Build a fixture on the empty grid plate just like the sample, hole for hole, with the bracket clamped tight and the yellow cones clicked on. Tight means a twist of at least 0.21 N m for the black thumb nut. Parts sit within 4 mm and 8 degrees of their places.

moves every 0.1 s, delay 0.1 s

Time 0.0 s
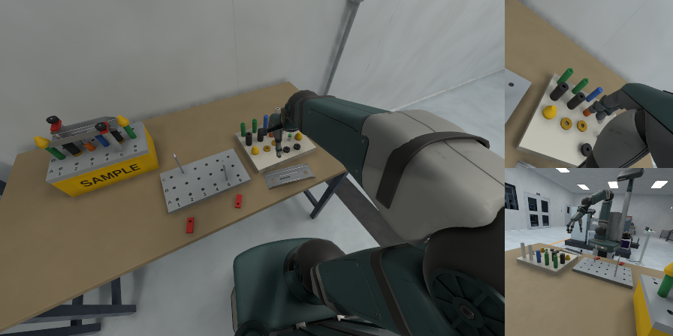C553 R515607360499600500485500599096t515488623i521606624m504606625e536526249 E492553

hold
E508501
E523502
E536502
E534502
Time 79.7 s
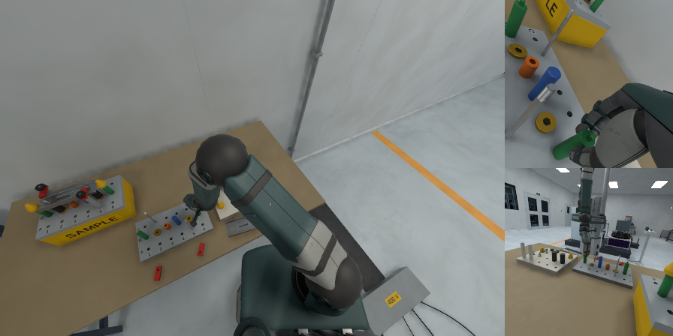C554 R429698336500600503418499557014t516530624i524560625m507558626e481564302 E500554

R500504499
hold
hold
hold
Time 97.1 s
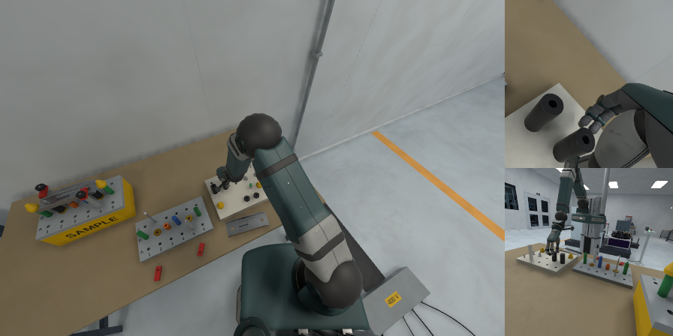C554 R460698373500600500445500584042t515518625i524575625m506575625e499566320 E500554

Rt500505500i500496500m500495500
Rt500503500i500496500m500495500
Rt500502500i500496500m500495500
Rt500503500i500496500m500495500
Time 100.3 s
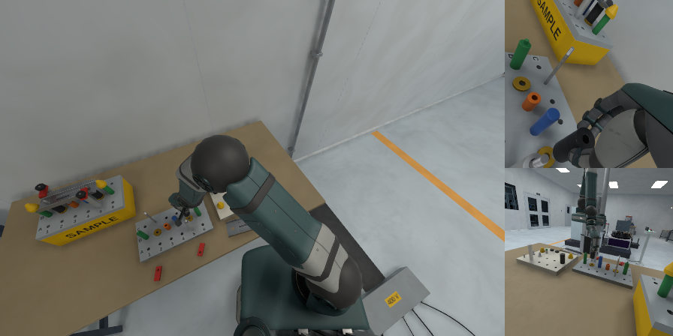C554 R419688331500600500415500553022t516528624i524565625m506564625e481559296 E500554

R499504499
hold
hold
R501499500
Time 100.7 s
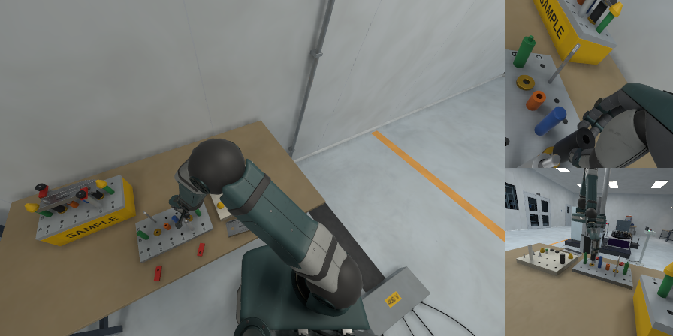C554 R418690330500600500415500553022t515528624i524565625m506564625e480560296 E500554

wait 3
R501500500
R501502499501499501500
R501503499
R501503500
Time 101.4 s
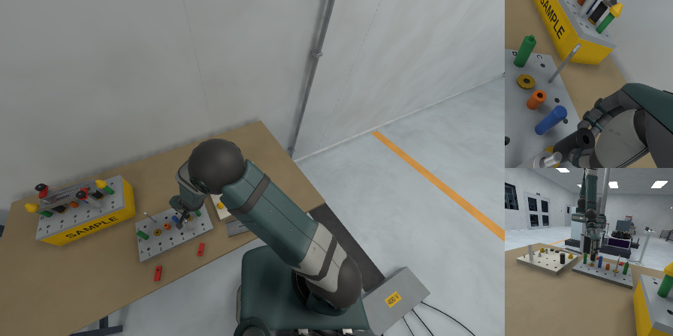C554 R418691330499600501415499552022t515528624i524565625m506564625e480561296 E500554

R501502500
R500502500
R500503500
R500505500
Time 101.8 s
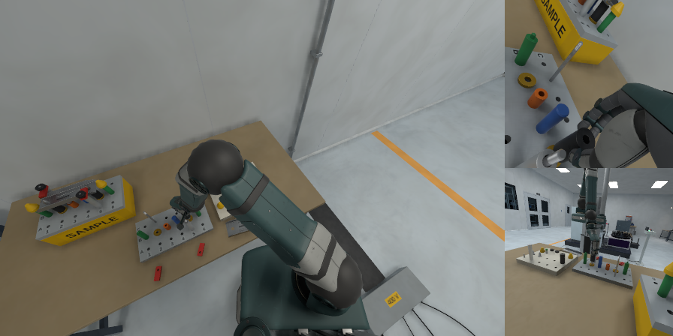C554 R418692330499600501415499552022t515528624i524565625m506564625e479561297 E500554

R501506500
R501505500
R500505500
R500505500
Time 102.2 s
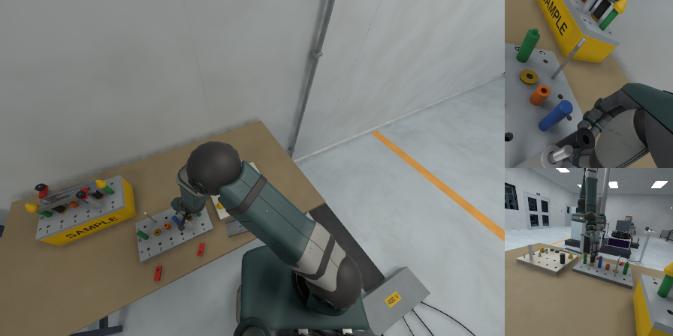C554 R418695330499600501415499552022t515528624i524565625m506564625e478563297 E500554

R500505500
R500505500
R500505500
R500505500t499518495
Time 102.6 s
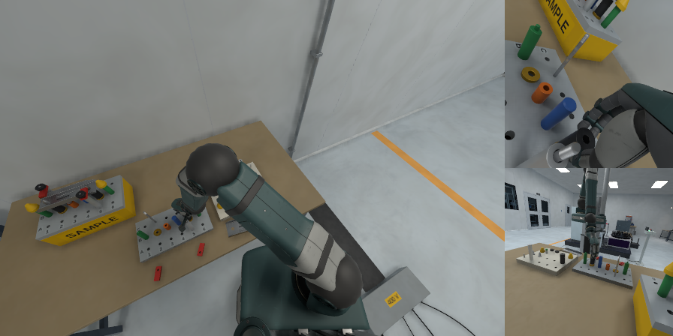C554 R418697330499600501415499552022t515528624i524565625m506564625e477565298 E500554

R501504500
R501502500
hold
hold
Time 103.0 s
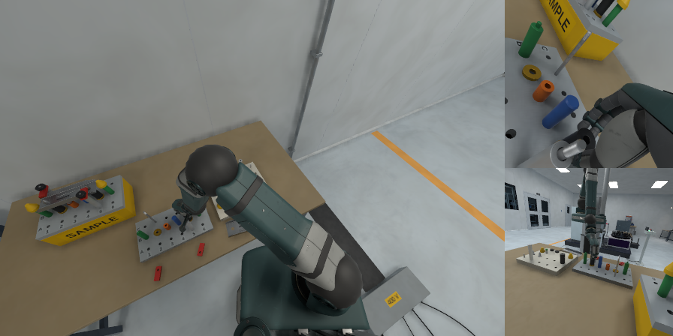C554 R418698330499600501415499552022t514528624i524565625m506564625e477566298 E500554

R500501500t500510497i499496499m500494498
Rt500501500i500499500m500499500
Rt500498500i500502500m500502500
Rt500496500i500504500m500504500
Rt500493500i500508500m500509500
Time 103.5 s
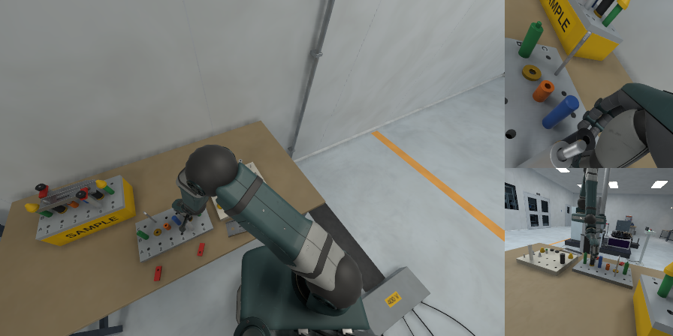C554 R418699330499600501415499552026t514526624i524567625m506566626e477566298 E500554

Rt501494500i500508500m500509500
Ri500504500m500505500
Rt501499500
R501495500
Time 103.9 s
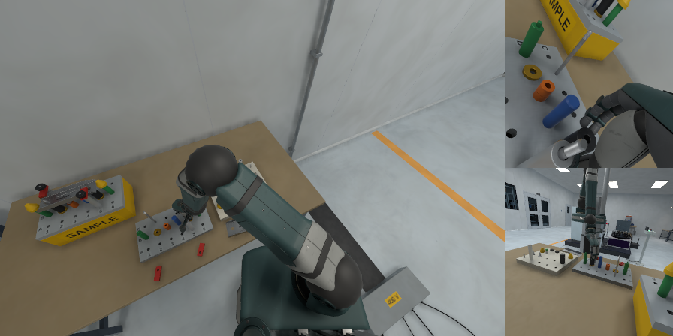C554 R418699330499600501415499552040t515520624i524574625m506574626e477566298 E500554

R502486501
R506479504500502500500
R515480509500503500500
R526485514500506500500
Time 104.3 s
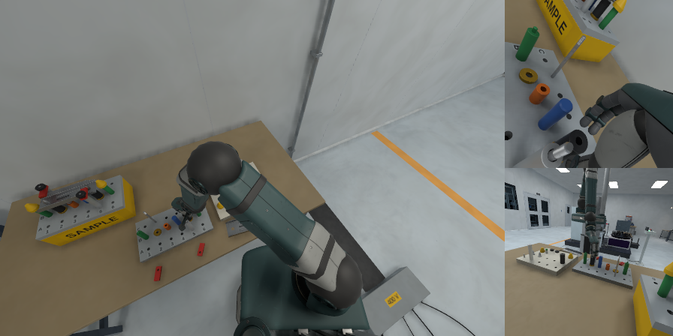C554 R420693331499600501416499554040t515520624i524574625m506574626e481560298 E500554

R536491521500508500500
R543495525500510500500
R547497527500511499500
R547499527499511499500
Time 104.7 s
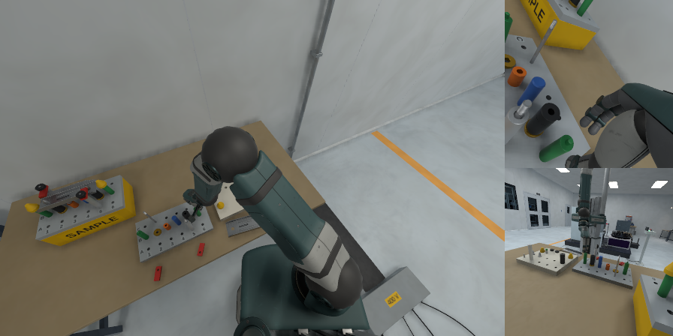C554 R436689340499600501423498564040t515520624i524574625m506574626e489555302 E500554

R548500527500512499500
R548500528500512500500
R549501528500512499500
R548502528500512499500
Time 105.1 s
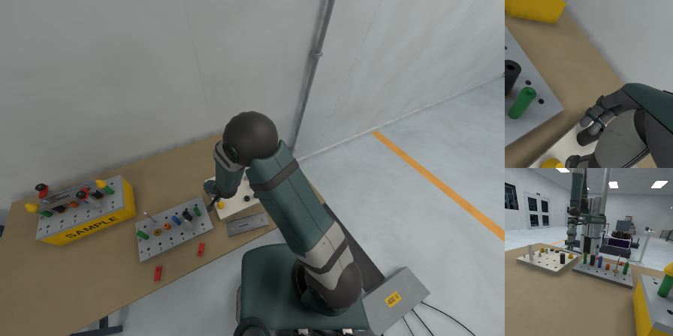C554 R455689351499600500435499576040t515520624i524574625m506574626e498554309 E500554

R548503528500512499500
R549504528500513500500
R549504528500513500500
R547505527500512499500
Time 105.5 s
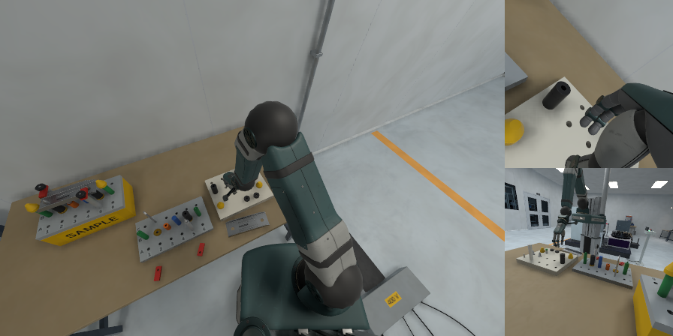C554 R475690362499600500451500587040t515520624i524574625m506574626e508554316 E500554

R544506525500511499500
R537507520500509500500
R525509514500506500500
R515509508500503500500
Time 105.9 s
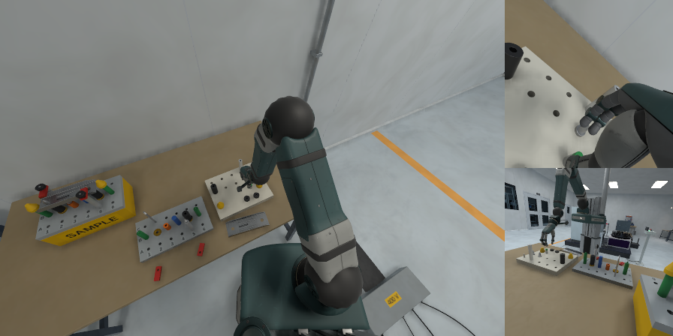C554 R491693371500600500464500593040t515520624i524574625m506574626e515557322 E500554

R507507504
R504504501
R502501500501500500500
R501500500
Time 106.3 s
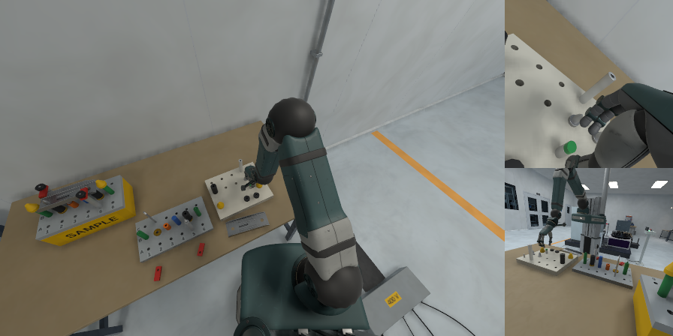C554 R494696373500600500466500594040t515520624i524574625m506574626e516558323 E500554

R500500500500500500500
hold
hold
R500508501t500505500i500496500m500495500
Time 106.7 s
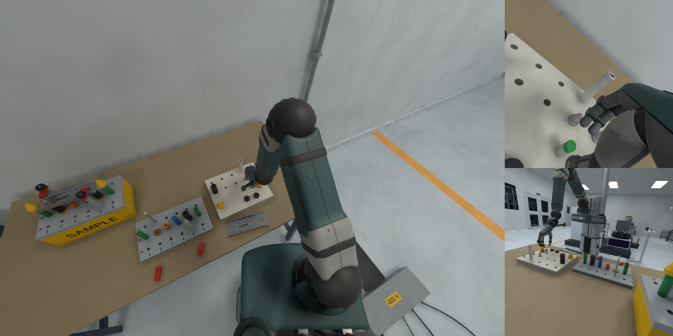C554 R494696373500600500466500594040t515520624i524574625m506574626e516558323 E500554

R499517501
R499521501t500505500i500496500m500495500
R500519501t500502500i500499500m500498499
R500512499t500508498i500496499m500496498
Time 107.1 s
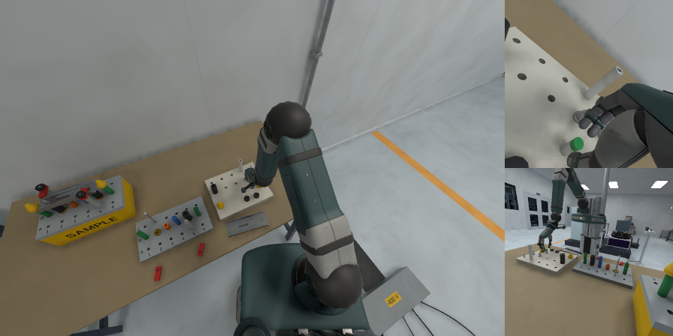C554 R493702373500600500466500594030t515525624i524570625m506569625e514565327 E500554

R500504499t500502500i500499500m500498500
Rt500507499i499497500m500496500
Rt500499500i500501500m500500501
Rt500502501i500497501m500496501
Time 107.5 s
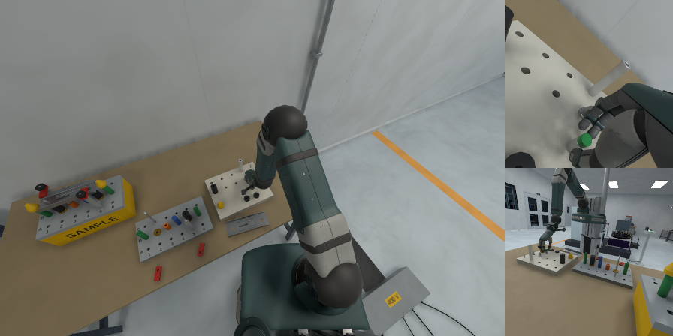C554 R493704373500600500466500594021t515530623i523567625m506565625e514566328 E500554

Rm500496500
Rt500502501i500496500m500495500
Rt500504500i500494500m500495500
Rt500505500i500494500m500495500
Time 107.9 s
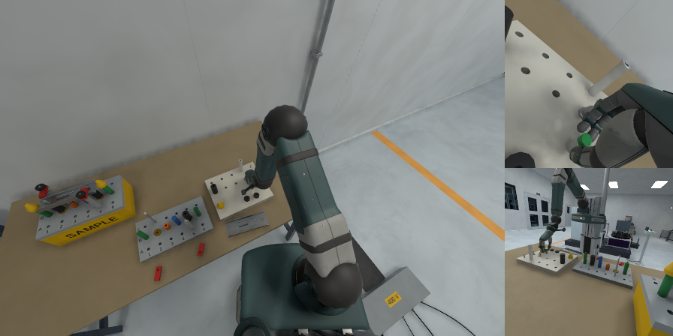C554 R493704373500600500466500594015t515532625i524563626m506560625e514566328 E500554

Rt500505500i500495500m500495500
Rt500499500i500494500m500499500
Rt500502499i500498499m500499499
Rt500509497i499496498m500496498
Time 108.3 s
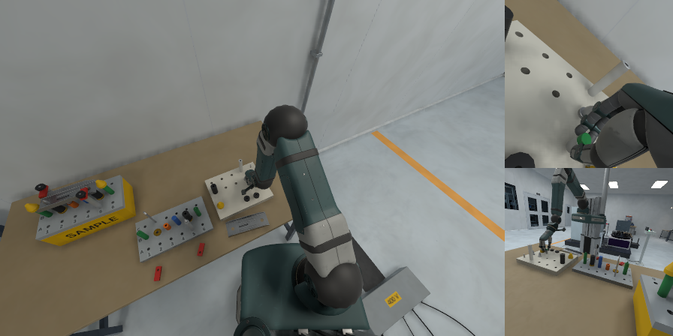C554 R493704373500600500466500594011t515532625i524558626m506558626e514566328 E500554

Rt501516495i499495498m500494497
R500498500m500494497
R500492500i499494498
R499484500t501512496
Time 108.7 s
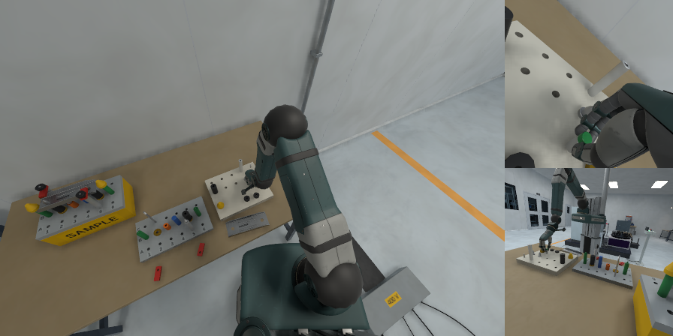C554 R493703373500600500466500594008t515535624i524558626m506557625e514565327 E500554

R495478497500498500500m499493497
R489476493500496500500
R476479487500494500500
R464483480499491500500
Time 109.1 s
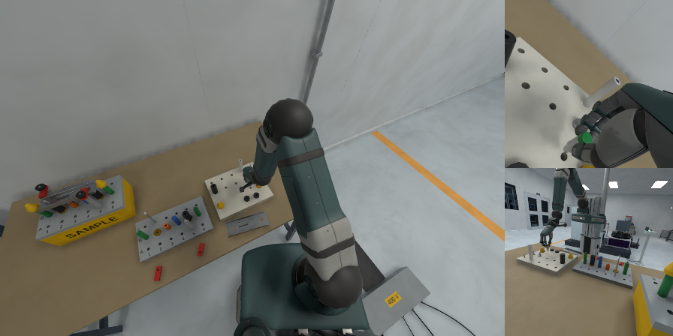C554 R488694370500600500461500592007t515535624i524558625m506557625e513557321 E500554

R457485477500489500500
R454486475500488500500t502514495i498492497
R453486474500488500500t502516495m500493497
R453486473500488500500t502517494i498491496m500492496
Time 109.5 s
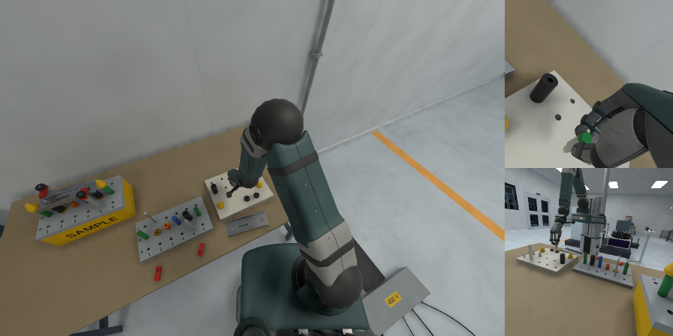C554 R470688360500600500446500584007t516536624i524558625m506557625e505552312 E500554

R452487473500488500500
R451488473499488500500
R451487474500488500500i498491497
R451487473500488501500
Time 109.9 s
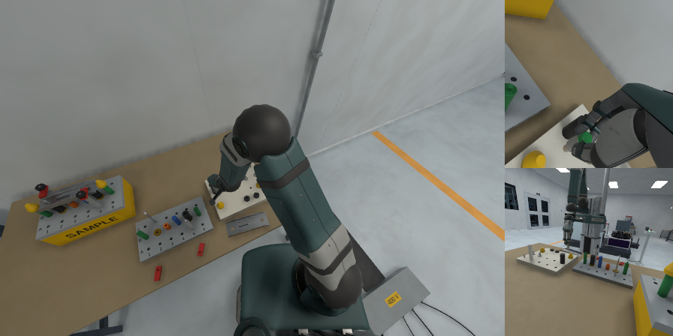C554 R450682349500600500431500573007t516536624i524558625m506557625e498550304 E500554

R452489472500489501500
R452490473499489500500
R452493473499490500500
R452497472500490501500
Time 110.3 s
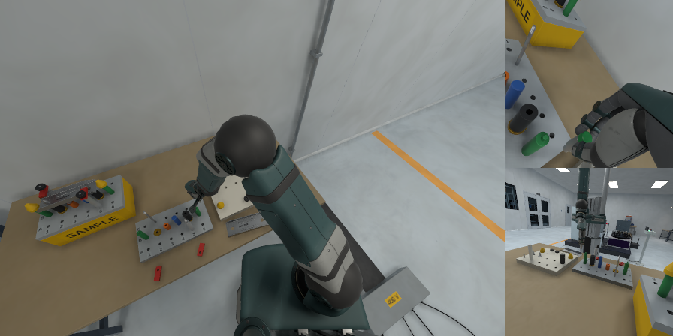C554 R430678339501600500421501561007t516536624i524558625m506557625e491550296 E500554

R451501472500490501500
R451503472500490500500
R453507473500491500500
R455510474500492501500
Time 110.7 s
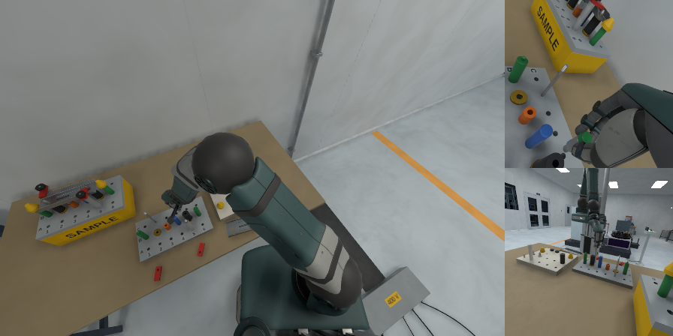C554 R410680328501600500413501549007t516536624i524558625m506557625e482555292 E500554

R461518477500493501500
R469525482500495501500
R481525488500497501500
R490519493
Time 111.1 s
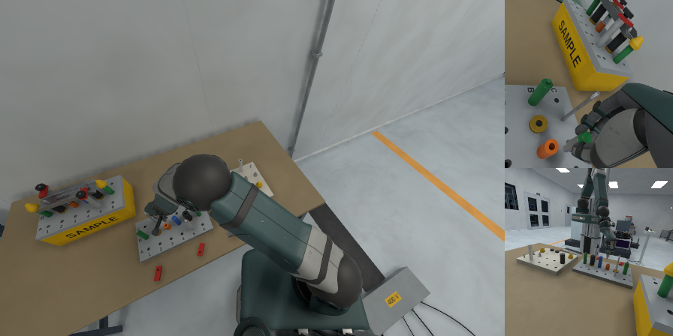C554 R397689320500600500409500542007t516536624i524558625m506557625e473565290 E500554

R496511497
R499506499t501511497i498493498m500495498
hold
hold
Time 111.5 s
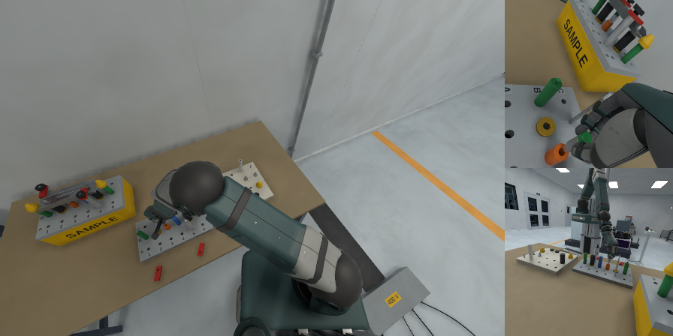C554 R396692319500600500409500541007t516535624i523559626m506557625e471568290 E500554

R501500500500499500500t501512496
hold
R500500500500500500500
R500500500
